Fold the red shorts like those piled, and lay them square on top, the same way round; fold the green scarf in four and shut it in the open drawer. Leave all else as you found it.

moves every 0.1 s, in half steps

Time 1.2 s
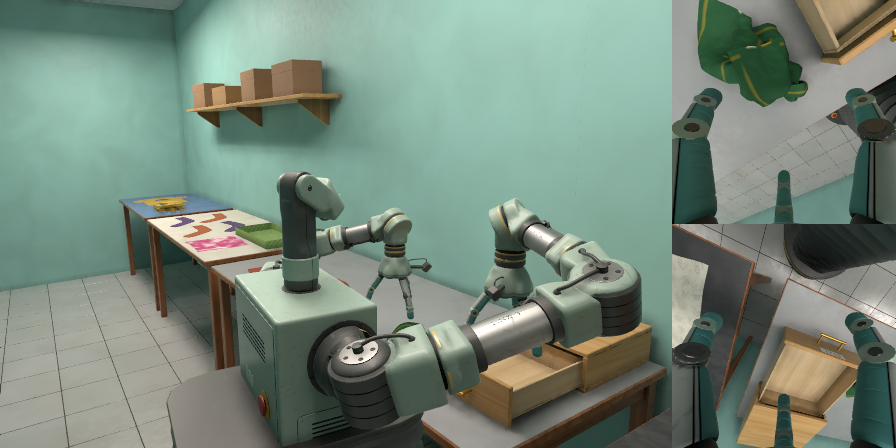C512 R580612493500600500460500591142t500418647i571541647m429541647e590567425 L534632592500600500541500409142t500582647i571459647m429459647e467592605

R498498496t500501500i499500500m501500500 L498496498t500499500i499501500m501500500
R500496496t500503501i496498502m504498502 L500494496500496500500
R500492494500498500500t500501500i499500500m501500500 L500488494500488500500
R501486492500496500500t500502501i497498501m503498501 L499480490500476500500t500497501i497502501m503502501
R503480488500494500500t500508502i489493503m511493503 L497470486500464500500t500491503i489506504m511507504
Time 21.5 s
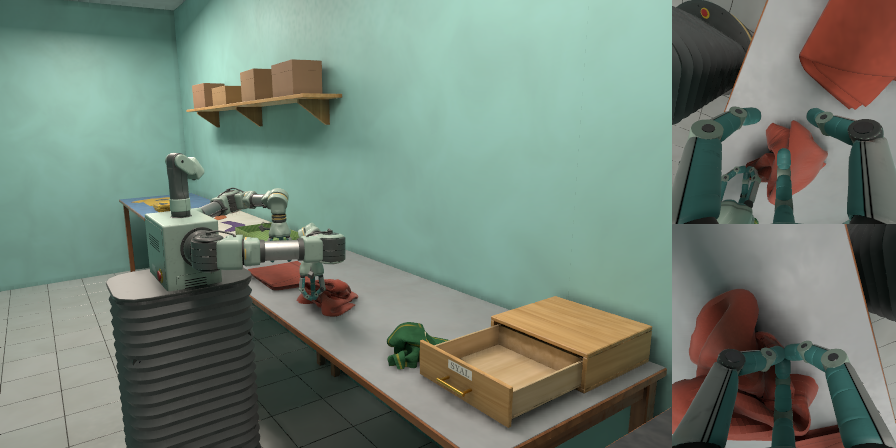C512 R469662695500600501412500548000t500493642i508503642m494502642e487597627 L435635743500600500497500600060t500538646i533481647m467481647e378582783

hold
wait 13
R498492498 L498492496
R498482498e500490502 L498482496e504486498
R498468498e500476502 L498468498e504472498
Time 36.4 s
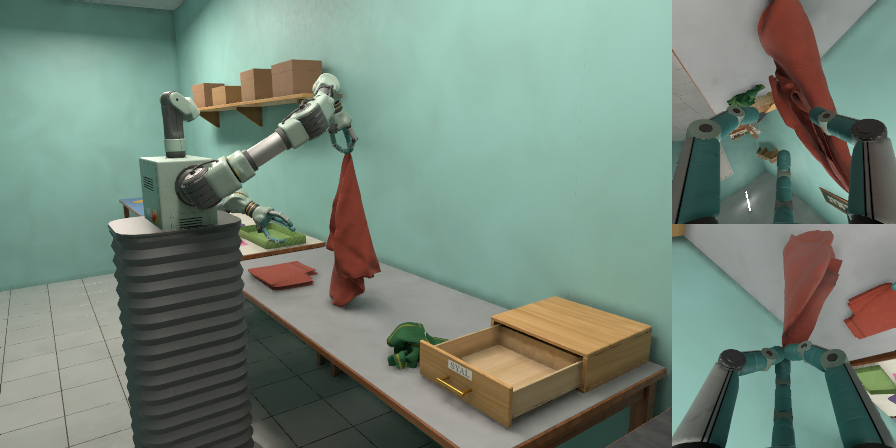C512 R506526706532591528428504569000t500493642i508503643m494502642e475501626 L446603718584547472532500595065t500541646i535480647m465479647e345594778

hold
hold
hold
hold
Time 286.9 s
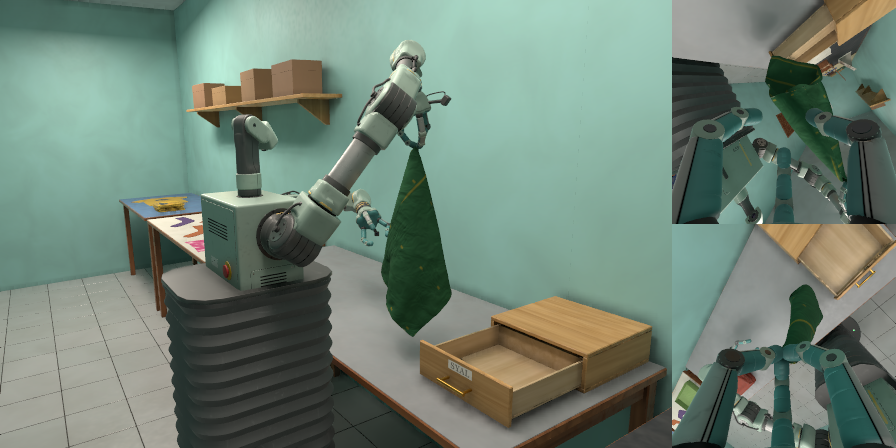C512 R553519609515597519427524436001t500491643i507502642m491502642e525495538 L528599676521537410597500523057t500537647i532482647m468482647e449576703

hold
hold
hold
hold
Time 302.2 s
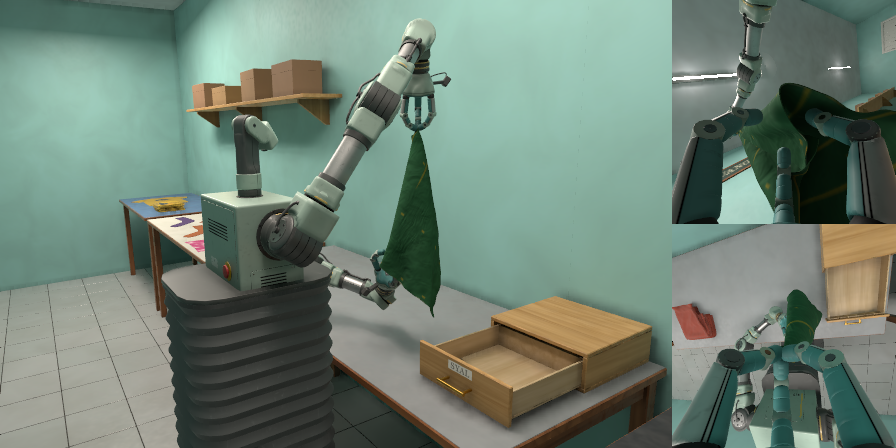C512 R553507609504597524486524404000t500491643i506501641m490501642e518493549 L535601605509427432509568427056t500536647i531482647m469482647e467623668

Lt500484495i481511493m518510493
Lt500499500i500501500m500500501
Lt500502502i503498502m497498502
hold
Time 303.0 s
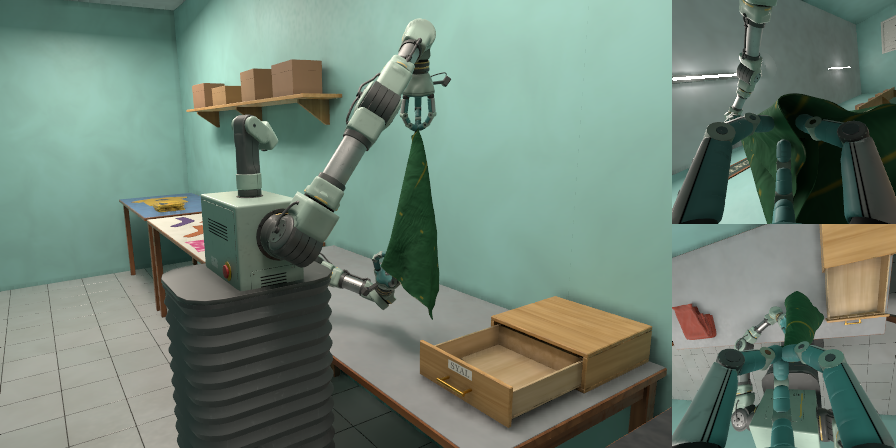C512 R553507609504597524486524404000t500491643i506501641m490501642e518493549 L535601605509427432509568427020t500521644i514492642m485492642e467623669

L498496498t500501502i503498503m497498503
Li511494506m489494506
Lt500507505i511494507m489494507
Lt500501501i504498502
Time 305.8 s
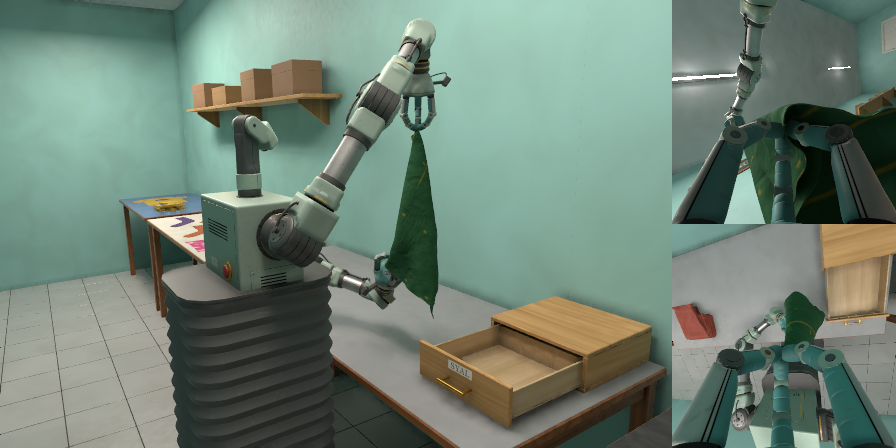C512 R553507609504597524486524404000t500491643i506501641m490501642e518493549 L534600604509427432509568427000t500510643i506496642m495496642e466623669

hold
hold
hold
hold
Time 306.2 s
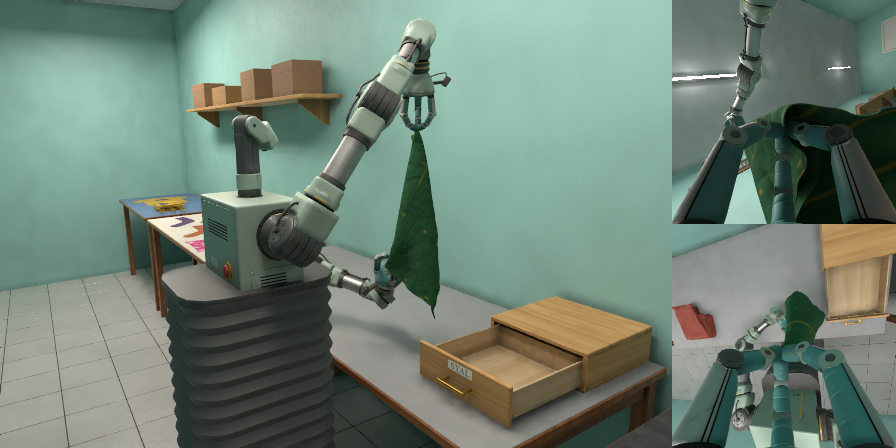C512 R553507609504597524486524404000t500491643i506501641m490501642e518493549 L534600604509427432509568427000t500510643i506496642m495496642e466623669

hold
hold
hold
hold
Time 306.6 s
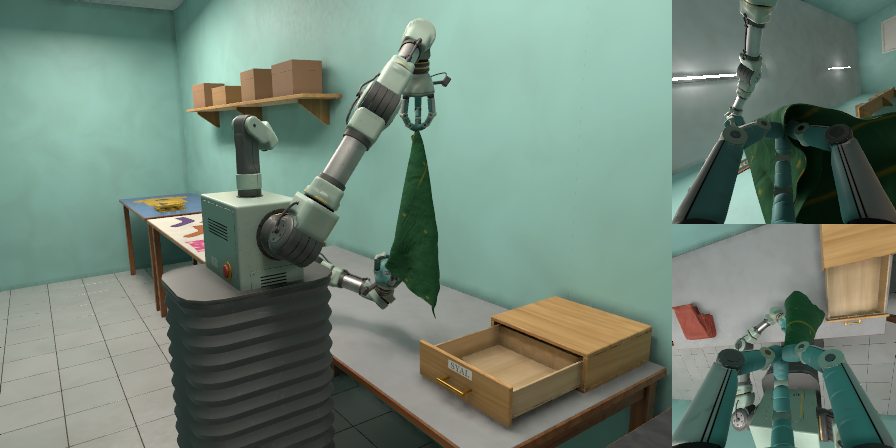C512 R553507609504597524486524404000t500491643i506501641m490501642e518493549 L534600604509427432509568427000t500510643i506496642m495496642e466623669

hold
hold
hold
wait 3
R496502498500504502500 L492496507506496496500
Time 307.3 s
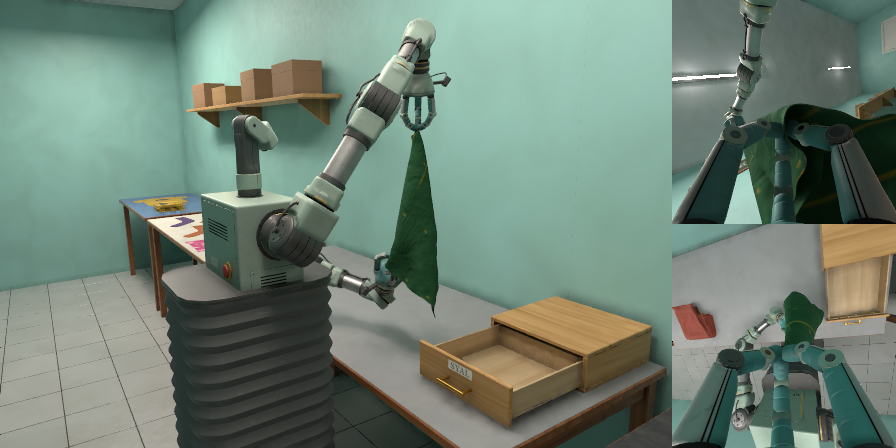C512 R553507609504597524486524404000t500491643i506501641m490501642e518493549 L534600604509427432509568427000t500510643i506496642m495496642e466623669

R496506498500510504500 L483494515511490491500
R496512498502520506500 L474492530517484487500
R496516498503526508500 L465490541523480484500
R494518498503530510500 L461488547527476482500
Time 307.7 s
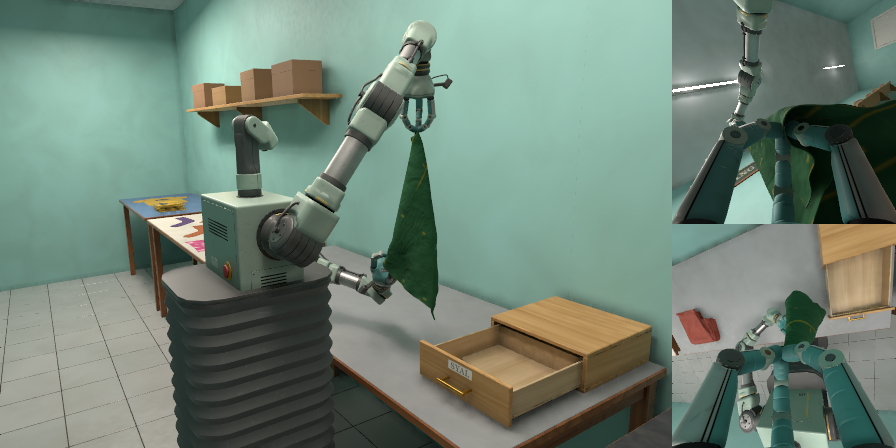C512 R553508609504597524477525406000t500491643i506501641m490502642e519494547 L532600608509431428518572433000t500510643i506496642m495496642e463621674

R496518498503532510500 L460488551529476480500
R496520500503534510500 L460486551530474478500
R496520500505534510500 L460486553530474478500
R498522500505534512500 L460484551530474478500
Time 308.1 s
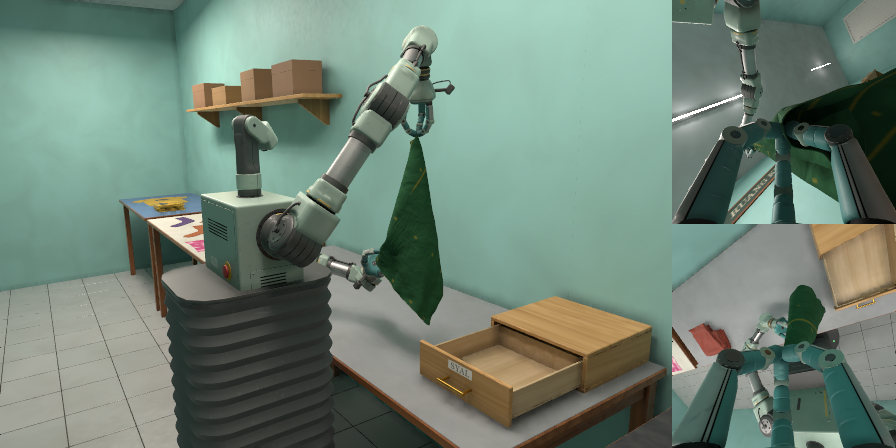C512 R552512609503597525460524412000t500491643i506501641m491502642e522495543 L526598616513442420534579449000t500510643i506496642m495496642e453616685

R496522498505534512500 L462486551531474480500
R498522498505534512500 L464486551531476480500e440454557
R498522498503534510500t500524483 L464484551530476478500
R498524498503532512500 L466482551530478476500
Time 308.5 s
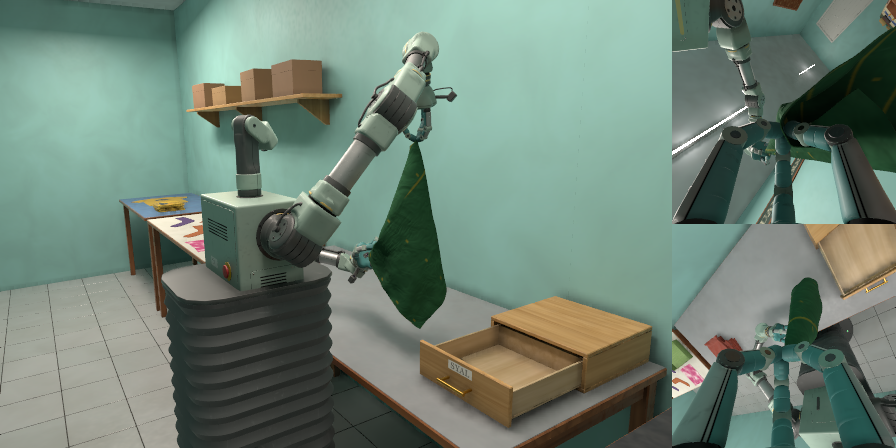C512 R552515609502596527443523421000t500491643i506501641m491502642e526497540 L521597624519454413549581467000t500510643i506496642m495496642e444610695

R498524500503532512500 L466484551530480476500
R498524500503530512500 L470482552532480475500i472517474
R500524500503530512500 L472482554532482475500
R500526500503530512500 L474482556534482475500
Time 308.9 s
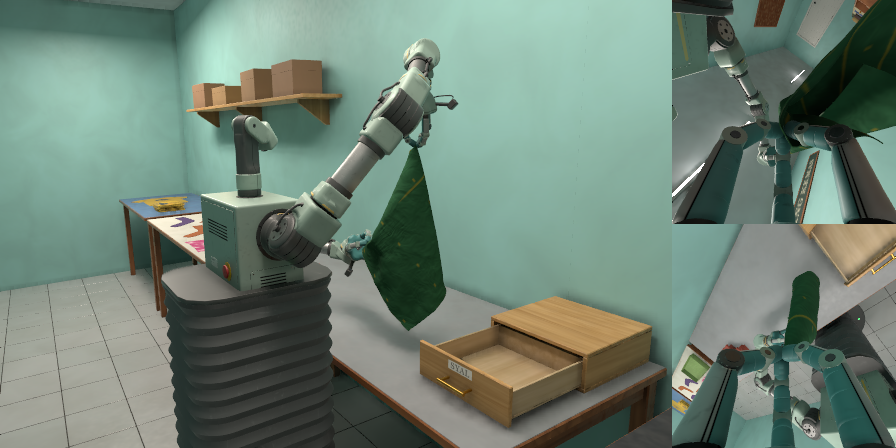C512 R552519610500596528430520432000t500491643i506501641m491502642e529499537 L516595632523466409562578487000t500509643i506495642m495496642e435603701

R500526500503530512500 L476480558534484475500
R500526500503530512500 L478480558534484473500
R500526502503528512500 L480478558532484473500
R502528502503528512500 L483478560532482473500
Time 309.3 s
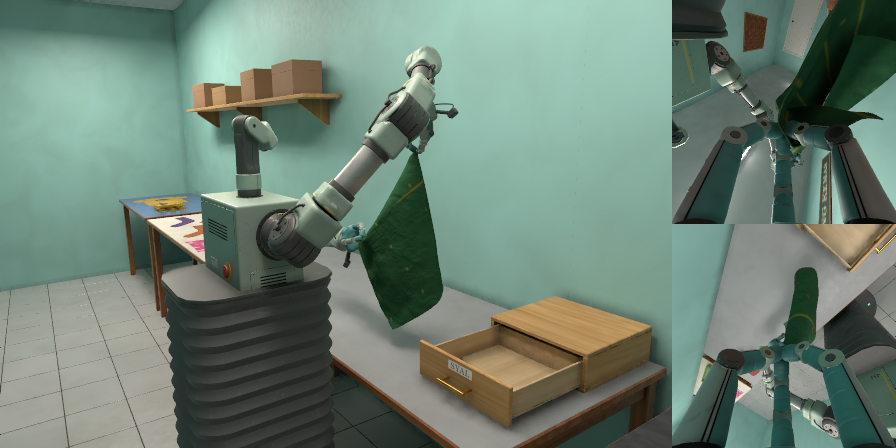C512 R553523611499596529419516444000t500491643i506501641m491502642e532501535 L513593641528479406572569506000t500509643i506495642m495496642e427596705

R502528502503528512500 L485478559532482475500
R502528502503530512500 L486476559532482475500
R502528502503530512500 L486476559534482475500
R504530500503530512500 L488476557534482475500
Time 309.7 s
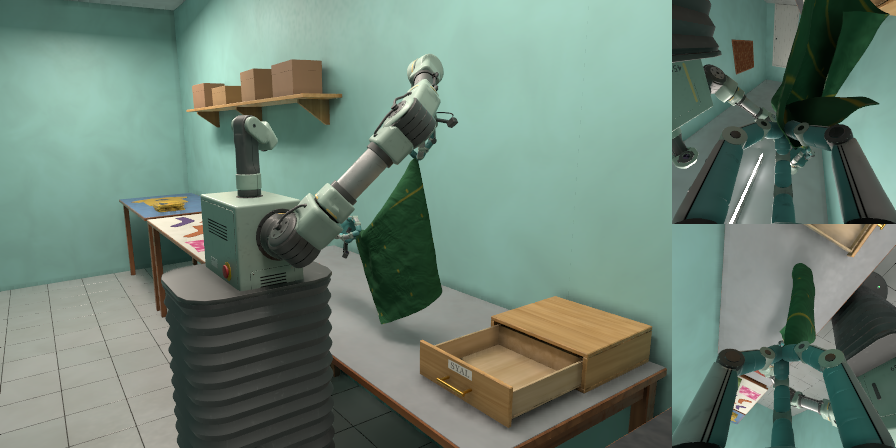C512 R553528612498595531410512457000t500491643i506501641m491502642e535504533 L511590651535491407579556524000t500509643i506495642m495496642e420590708

R504530502503530512500 L488476557534482475500
R504530500503530512500 L490476555532484473500
R504530502503530512500 L490476555532484473500
R504530500503530512500 L492476553532484475500
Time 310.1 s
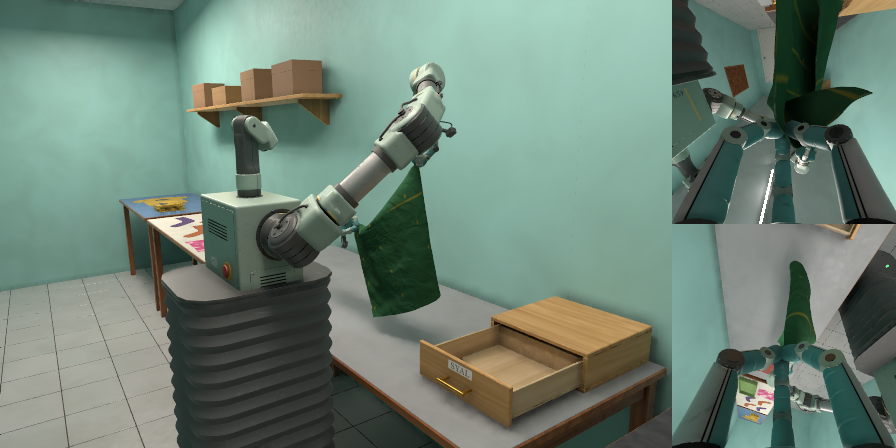C512 R554533612497594533404506473000t500491643i506501641m491502642e538508531 L510587660543502410583540540000t500509643i506495642m496496642e414585709

R502530502501530512500 L492474553534486475500
R504530500501530514500 L492474551536490477500
R504530500501530514500 L494474551539494479500
R506530500503532516500 L496472548539498479500
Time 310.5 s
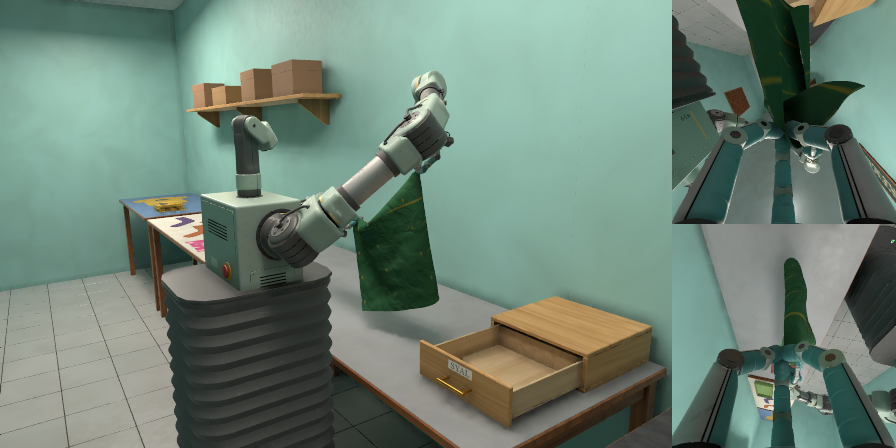C512 R555538613496594534401500488000t500491643i506501641m491502642e541511530 L509584669549512414584520551000t500509643i506495642m496496642e410580710

R506530502503532516500 L498472546541498481500
R506530502501532516500 L498472546541500481500e504462504
R504530502501532516500 L498470546541500481500
R504532502501532516500 L500470548541500481500
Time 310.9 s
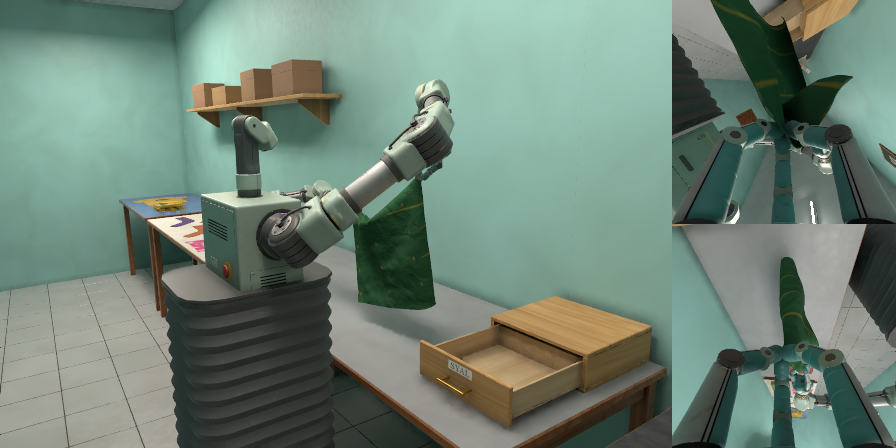C512 R556543614494593536401491505000t500491643i506501641m491502642e543514529 L509581676551525418585500553000t500509643i506495642m496496642e410575711

R504532502501532514500 L502470548541500481500
R506532502501532514500 L504468546541500481500
R506534500501532514500 L503468544541500481500
R508532499503532516500 L505468544541500481500
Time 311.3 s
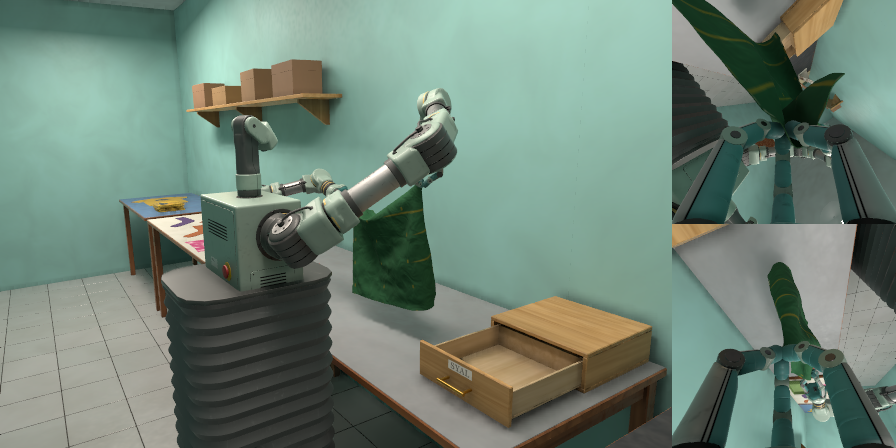C512 R557548615493593537404484522000t500491643i506501641m491502642e546518528 L510577684554536424584480551000t500509643i506495642m496496642e411570711

R508532499503532516500 L505468542541500481500
R506528502503528514500 L505472536535500483500
R504522500501522510500 L504476528529500488500
R502514500500514506500 L501484516519500492500
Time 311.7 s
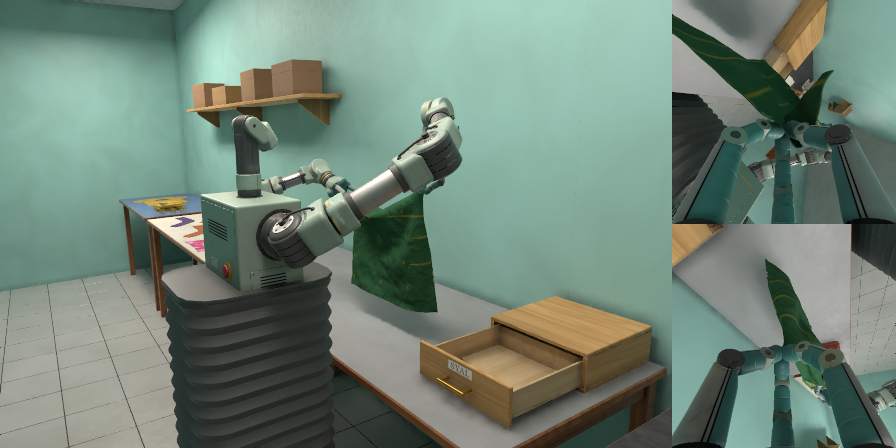C512 R558553616492591540410476536000t500492643i506501641m491502642e548521526 L511573691558545432581463545000t500509643i506495642m496496642e411566711

L500490506
L500494500504500498500
hold
hold
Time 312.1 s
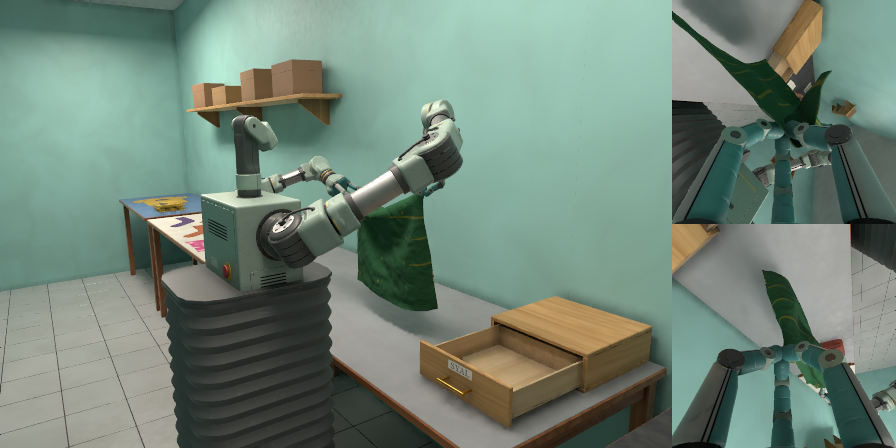C512 R558554616492591540411475539000t500492643i506501641m491502642e549522526 L511572692559547434581460544000t500509643i506495642m496496642e412565711

hold
hold
hold
R500496496 L500498494
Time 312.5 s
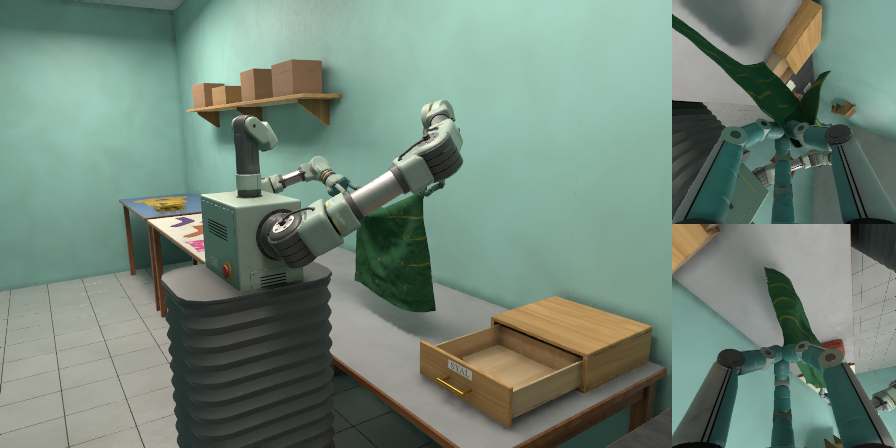C512 R558554616492591540411475539000t500492643i506501641m491502642e549522526 L511572693559547434580460544000t500509643i506495642m496496642e412565711

hold
hold
L500498494
hold
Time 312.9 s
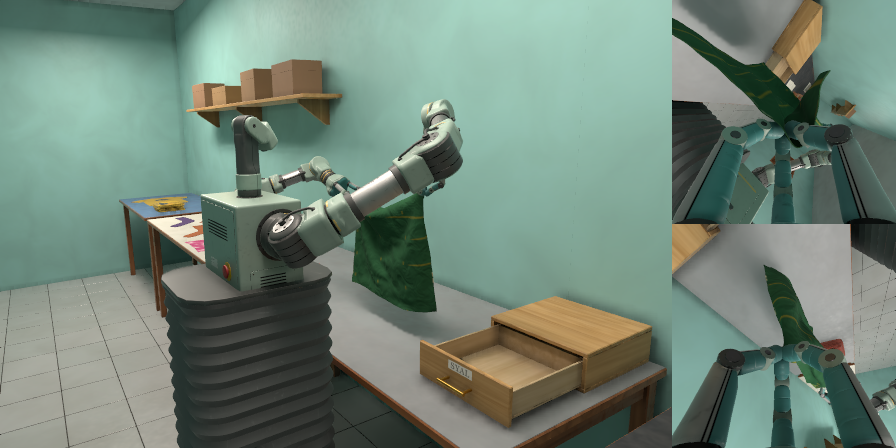C512 R559554616492591540411475539000t500492643i506501641m491502642e548522526 L511572692559547434580460544000t500509643i506495642m496496642e412565711

hold
hold
hold
hold
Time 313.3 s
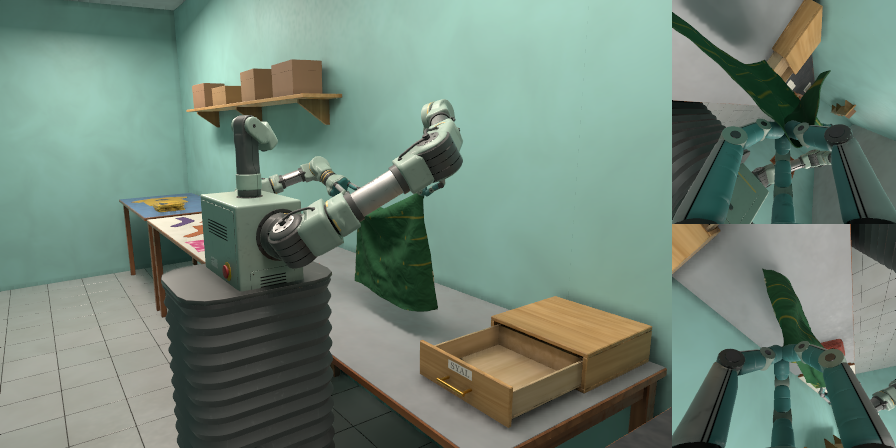C512 R559554616492591540411475539000t500492643i506501641m491502642e548522526 L511573692559547434580460544000t500509643i506495642m496496642e412566711

hold
hold
hold
hold
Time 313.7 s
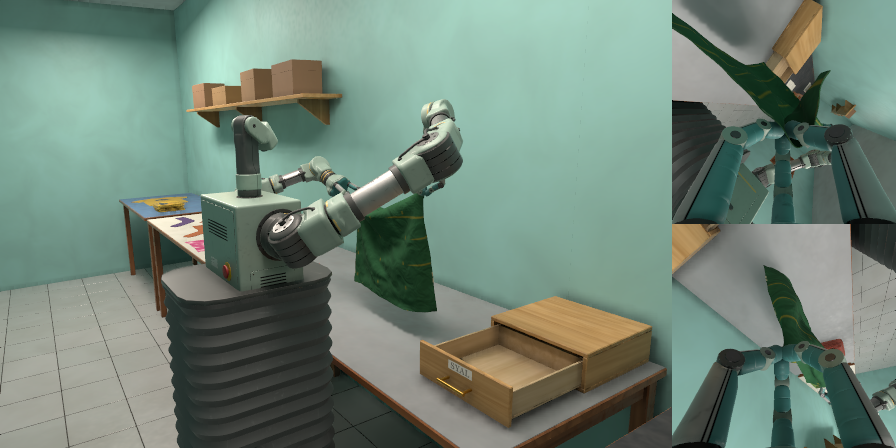C512 R558554616492591540411475539000t500492643i506501641m491502642e548522526 L511573692559547434580460544000t500509643i506495642m496496642e412566711

hold
hold
hold
hold
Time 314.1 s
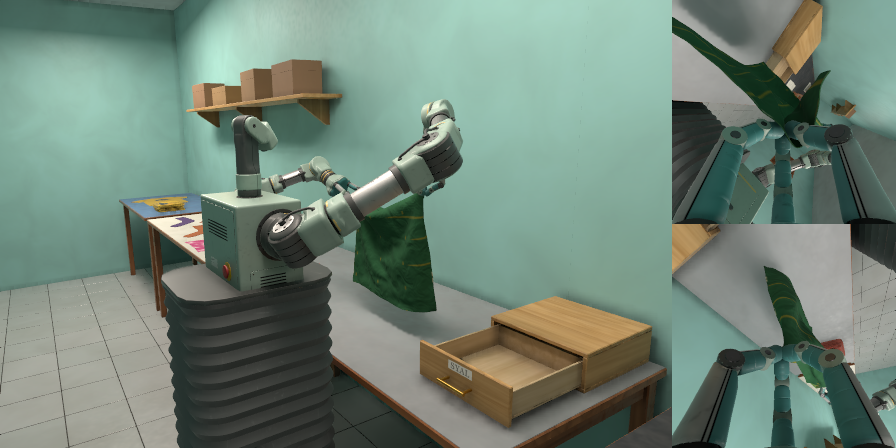C512 R558554616492591540411475539000t500492643i506501641m491502642e548522526 L511573692559547434580460544000t500509643i506495642m496496642e412566711

hold
hold
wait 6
R510500501 L510500503
R523504508 L523504510
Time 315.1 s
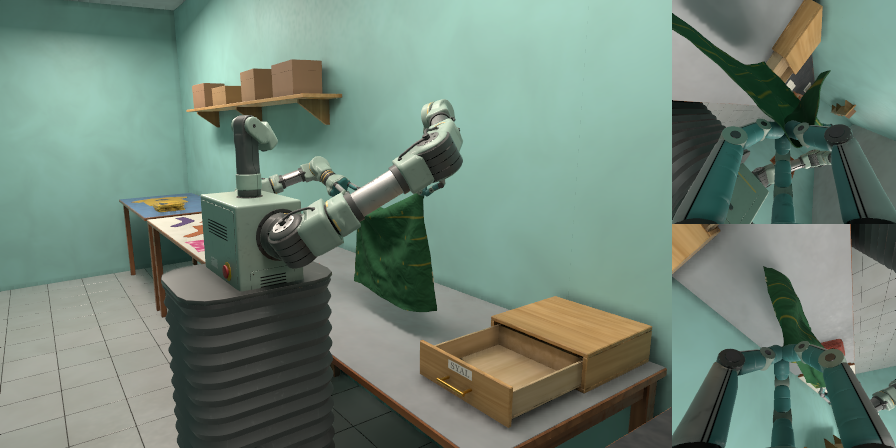C512 R559554616492591540411475539000t500492643i506501641m491502642e548522526 L511573692559547434580460544000t500509643i506495642m496496642e412566711

R540512519 L540510521502500502500
R550520526500502498500 L550518528
R552526528 L554522530
R548528526 L550526528502500502500
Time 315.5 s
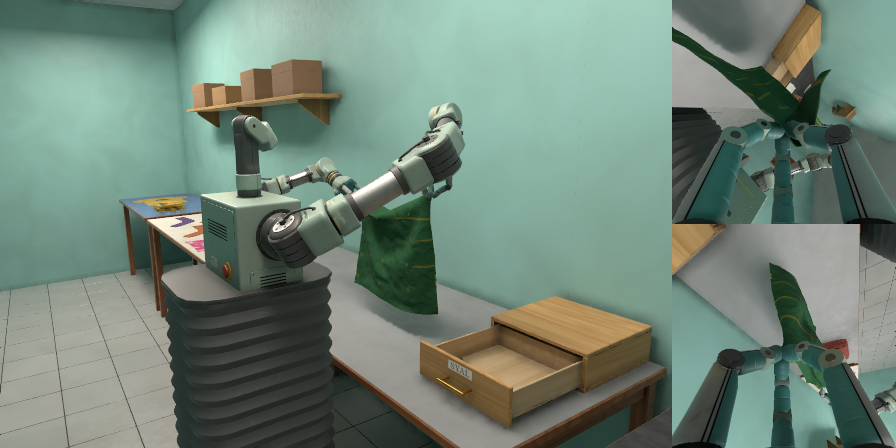C512 R566557620493592540411476540000t500492643i506501641m491502642e549524532 L518575696559548434581460543000t500509643i506495642m496496642e420566711

R542530521502502498500 L542530523
R533532517 L535532517502500502500
R527534512502502496500 L527536512502500502500
R519538509 L521538508
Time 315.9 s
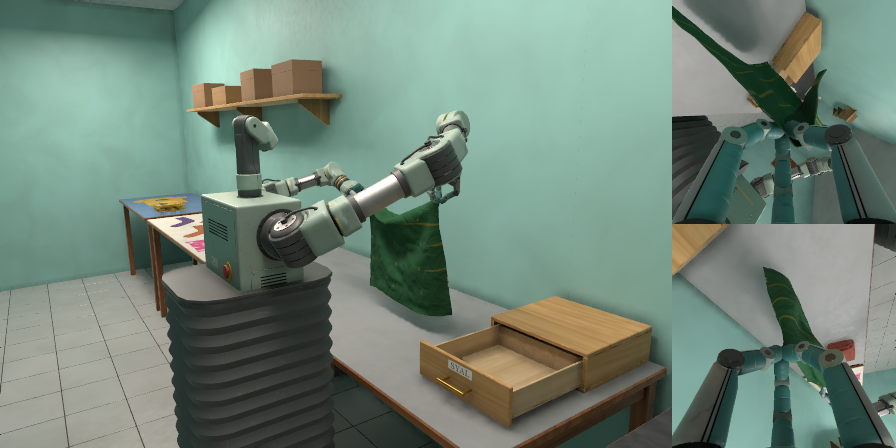C512 R572562623494591540412476540000t500492643i506501641m491502642e551527536 L525580700558549435581461543000t500509643i506495642m496496642e427567710

R512540503 L514540505504500502500
R504544500 L506542502
R496550494 L498548496504500504500
R487554489500500502500 L487552489504500504500
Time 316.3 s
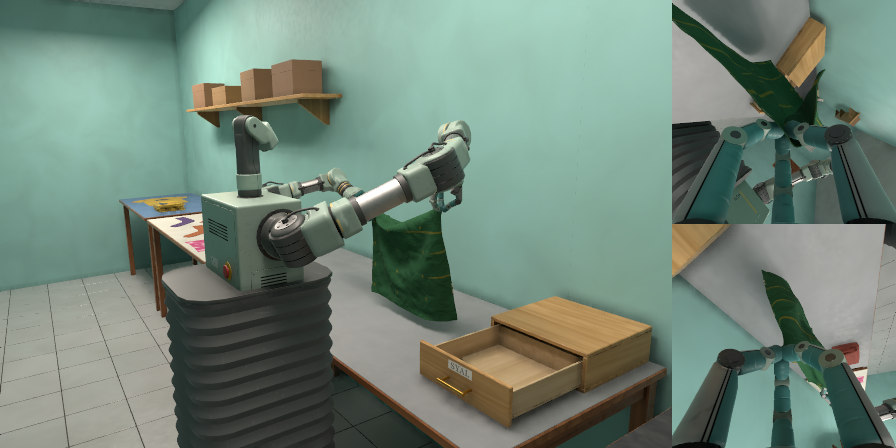C512 R573568624495591540411477540000t500492643i506501641m491502642e552530535 L526586701558550435582461542000t500509643i506495642m496496642e429569709

R479556486 L479556484504500504500
R472554480500498504500 L472554480504500504500
R466546477 L466546477502502504500
R460540473500498504500 L460538473502504504500
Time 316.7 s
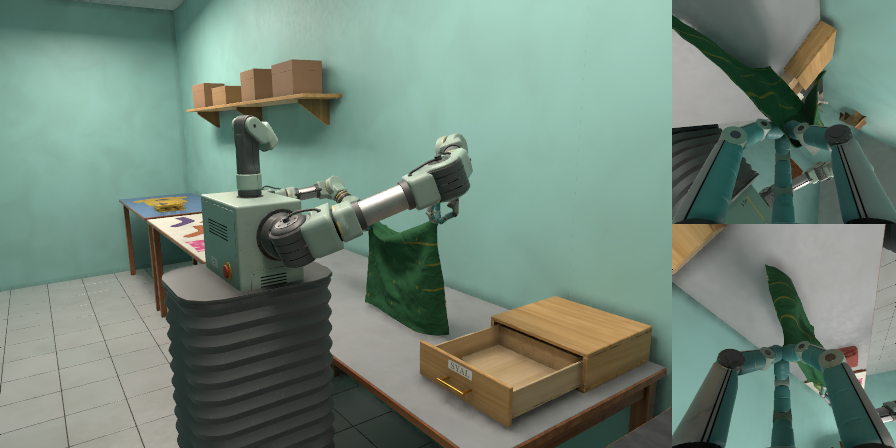C512 R570578622493591540412476540000t500492643i506501641m491502642e555535531 L523596699556553436583462541000t500509643i506495642m496496642e424573710

R451532468498500504500 L451530468500504506500
R443526462498500506500 L443524462500506506500
R436524457 L437522459500506506500
R432522455498498506500 L432522455500506504500
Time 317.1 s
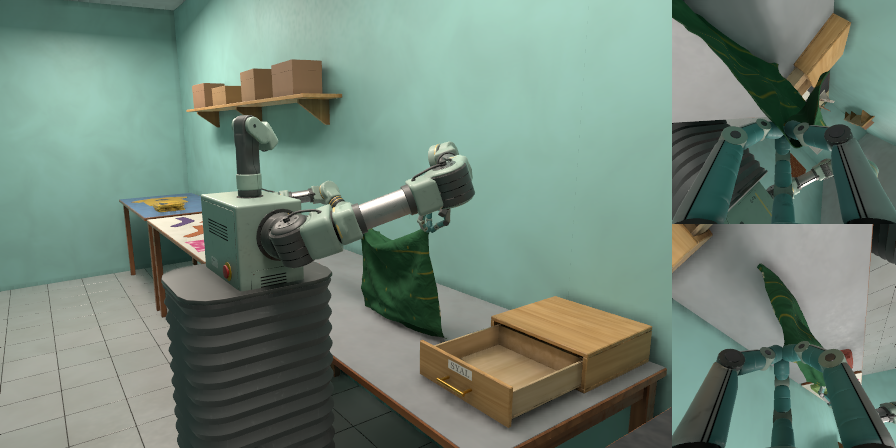C512 R562582617491591539412474540000t500492643i506501641m491502642e556538525 L515601694553555435585464539000t500509643i506495642m496496642e416575711

R432524455 L432522455500506504500
R435526457498498506500 L435526457500506504500e446502498
R439530461 L439530461500506504500e452498498
R443534462498498506500 L443536462500504506500e458500497
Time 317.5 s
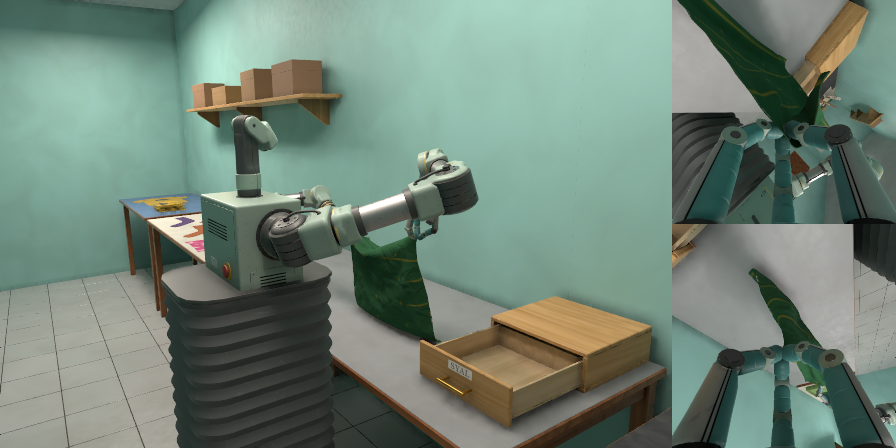C512 R552587611489591539412472539000t500492643i506501641m491502642e556540518 L505605688550556434587466537000t500509643i506495642m496496642e407575710

R445540464 L447538464502504504500
R447544466498498506500e502520476 L447542466502504504500
R449546466498498506500 L449546466502504504500
R449550466 L449550468
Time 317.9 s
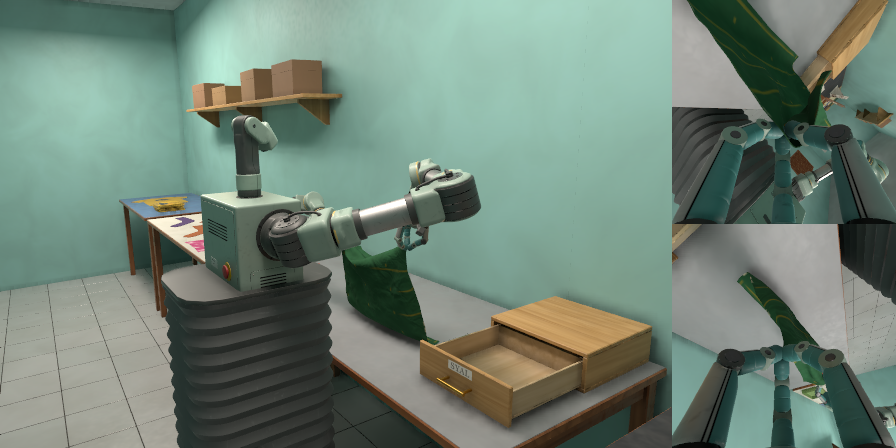C512 R544593606486591538413470539000t500492643i506501641m491502642e556543513 L497612683547557433588468535000t500509643i506495642m496496642e399576710

R449554468498498506500 L451554468500504504500
R451558468496500506500 L452558470500502504500
R454562469 L454560469502504506500
R456564469496500504500 L454564469
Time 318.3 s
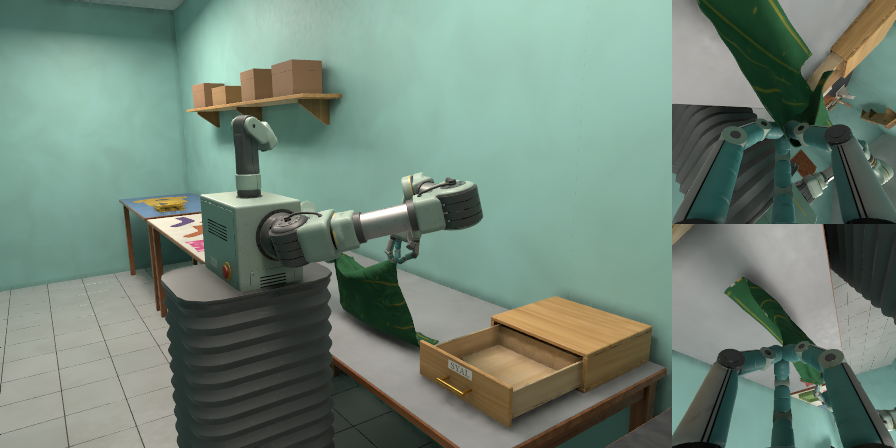C512 R536602602483591537414468539000t500492643i506501641m491502642e557547510 L489621679545559433589469533000t500509643i506495642m496496642e393577708

R456568469498498504500 L456566469
R458570471498498506500 L456570471502502504500
R458574473 L458572471502502504500
R460574473498498506500 L462574475502504504500
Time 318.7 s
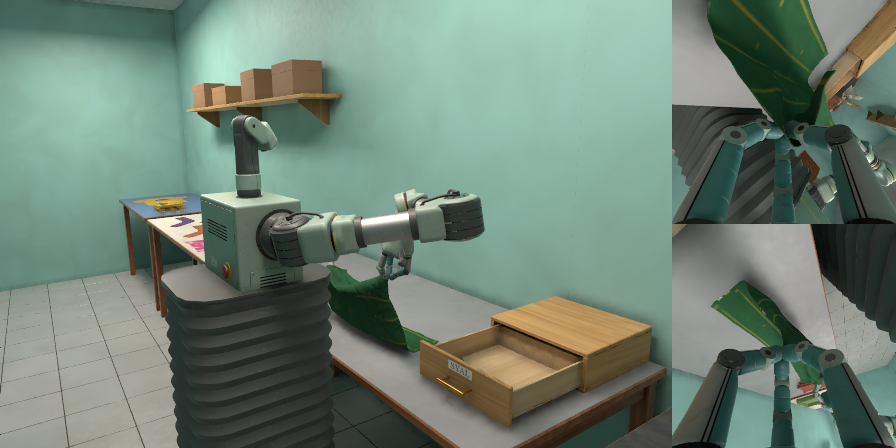C512 R530613598481591536414467539000t500492643i506501641m491502642e558554509 L483632675543560433590471532000t500509643i506495642m496496642e389579707

R466566477 L468566478
R473554482 L475554482500502504500
R483534487 L483534487
hold
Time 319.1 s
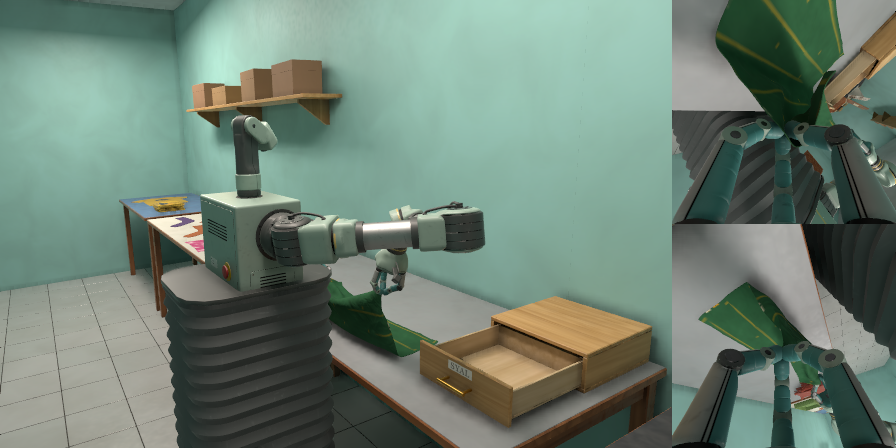C512 R525622595479591535414465538000t500492643i506501641m491502642e558560508 L479641672541561433591472531000t500509643i506495642m496496642e388581706

hold
hold
hold
hold
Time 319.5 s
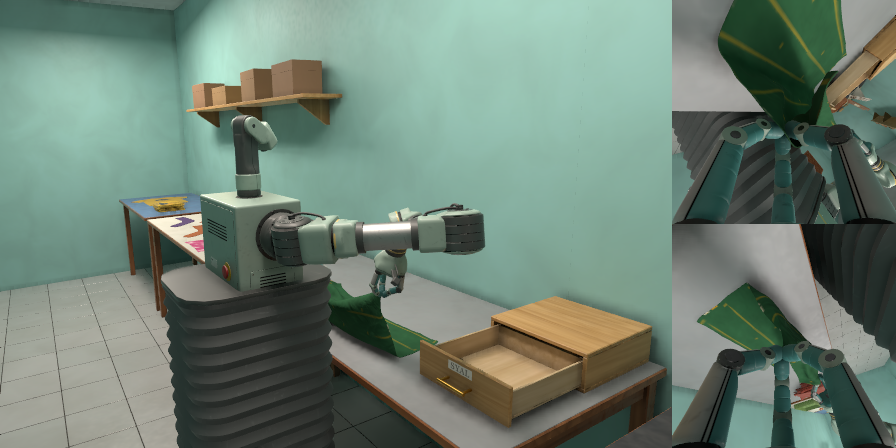C512 R525624595479591535414465538000t500492643i506501641m491502642e558560508 L478643672541561433591473531000t500509643i506495642m496496642e388582706

hold
hold
L500496500
hold
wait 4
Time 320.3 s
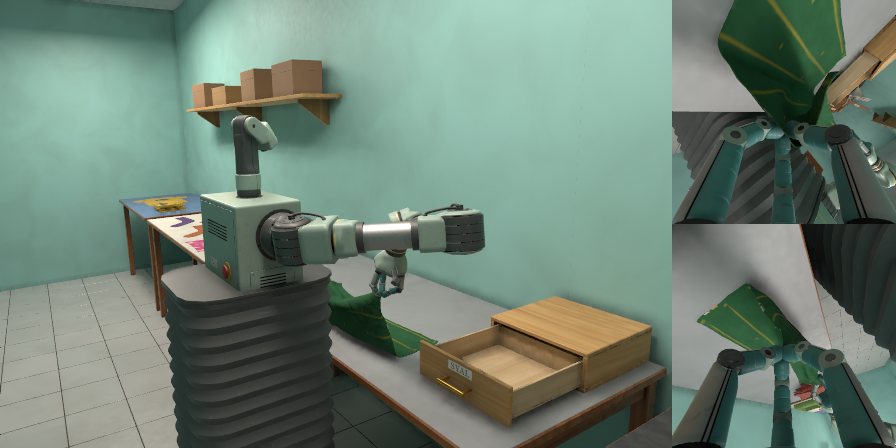C512 R525624595479591535414465538000t500492643i506501641m491502642e558560508 L478643672541561433591473531000t500509643i506495642m496496642e388582706

hold
R502502500498500502500 L496502496502500502500
R508508503496500502500 L494506496502498502500
R517516509492500505500 L492514497502496506500
R523522512490498507500e506504528 L492520499503494508500
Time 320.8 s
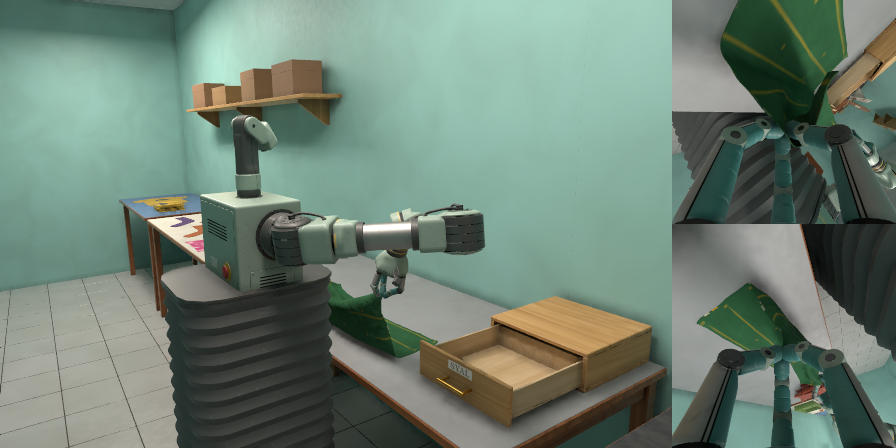C512 R526625595478592533415465539000t500492643i506501641m491502642e559561509 L478644672541562433591474531000t500509643i506495642m496496642e388582706

R527528516490498507500e506504532 L496522500505496508500
R532532520492496505500e507508534 L500522504505498508500
R534536521494496502500 L507522508502498506500
R536538523494496500500 L513522511502498506500
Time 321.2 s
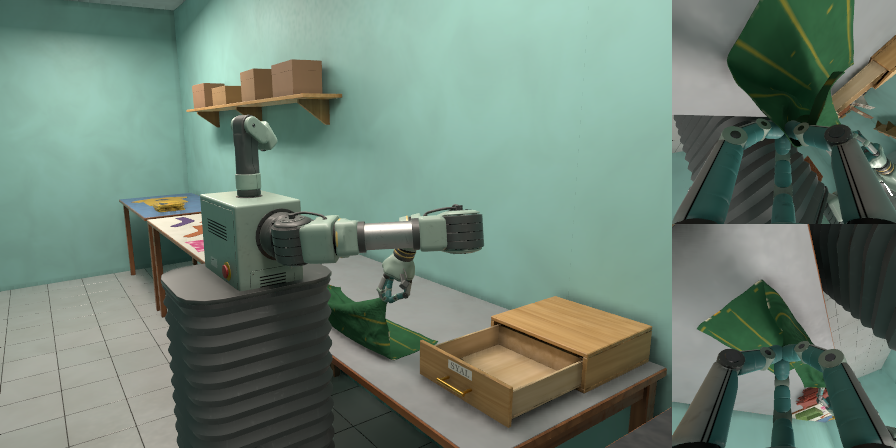C512 R530630598474592529415464539000t500492643i506501641m491502642e560562514 L477648673539565435592477532000t500509643i506495642m496496642e389582707

R538540523494496500500 L519520515502498506500
R540542525494496500500 L523520516
R540544527494496502500 L526520520502498506500
R540544527 L528520520
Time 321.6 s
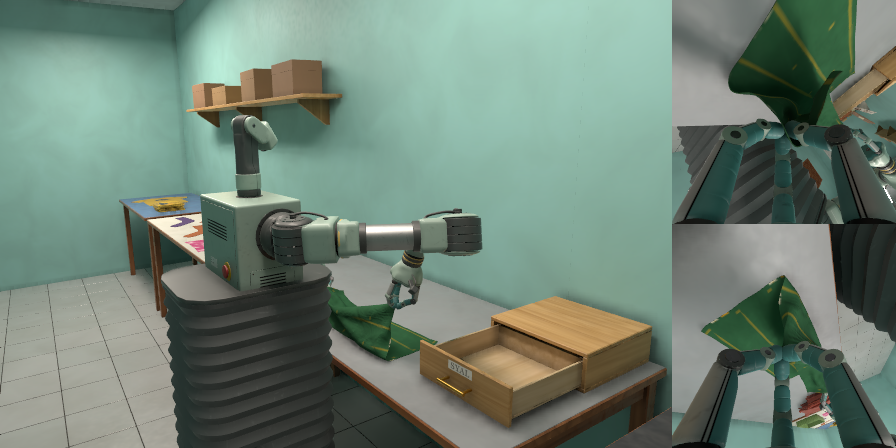C512 R537636602473593525415465538000t500492643i506501641m491502642e561565520 L481651675538567436592479533000t500509643i506495642m496496642e393585707

R540544527496496502500 L528518522502498506500
R540544527496496500500 L530518520
R538542525494496500500 L528518520502500506500
R536542525494496500500 L527518518502500506500
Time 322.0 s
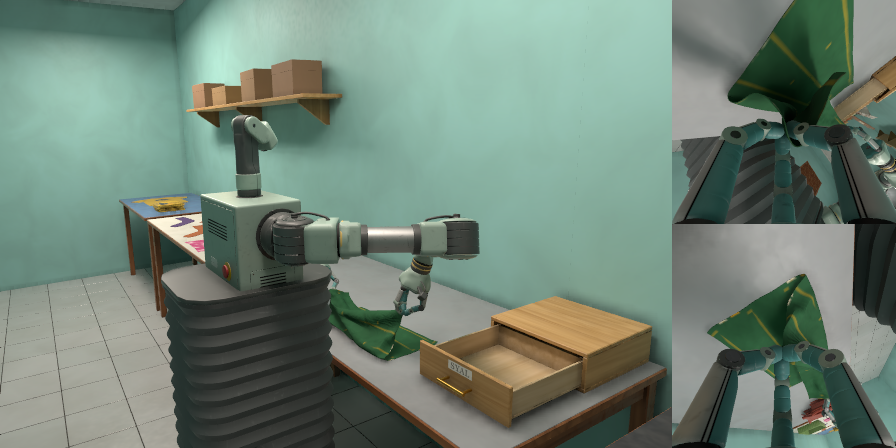C512 R543644607471593522414465537000t500492643i506501641m491502642e561569526 L485655679537568437592481534000t500509643i506495642m496496642e399587708

R536540523494496502500 L525518518502498506500
R534540523 L523518516502498506500
R536538523496496500500 L521518516
R534538521496496500500 L521516514502498504500
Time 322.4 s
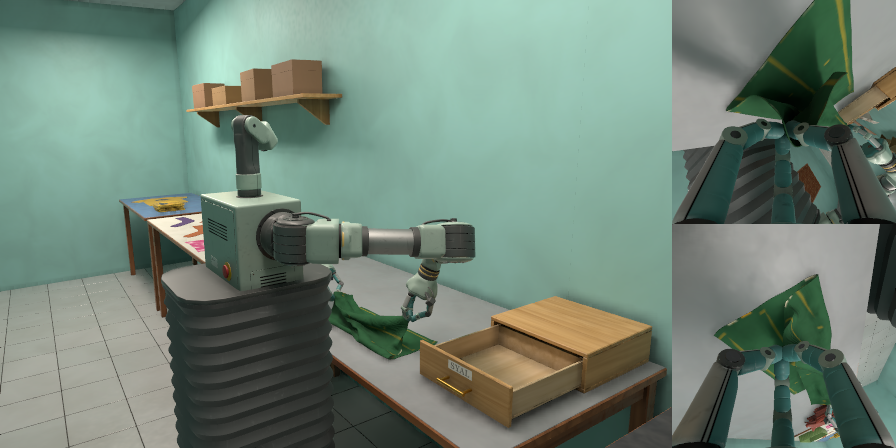C512 R548650611470593519414465536000t500492643i506501641m491502642e561573533 L489658682535570438593484534000t500509643i506495642m496496642e404589708

R534538521496496500500 L521516514502498504500
R532536522496498500500 L521516514502498506500
R532536522494498500500 L521516514
R532536522494498500500 L519516515502500506500
